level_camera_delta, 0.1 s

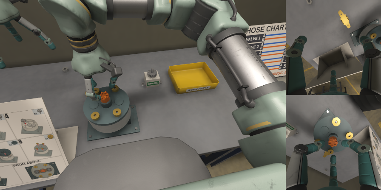R -131 333 286, 0 100 0, -91 0 -41, 50, tips 0 -33 147, 29 16 147, -29 17 147. L -378 261 391, 0 100 0, 98 0 18, 142, tips 0 82 147, 71 -41 147, -71 -41 147. Camera 569, 0 79 61, 100 0 0

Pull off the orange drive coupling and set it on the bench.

R500523501500500500499t500499500i500500500m500499500 L500500500500500500500
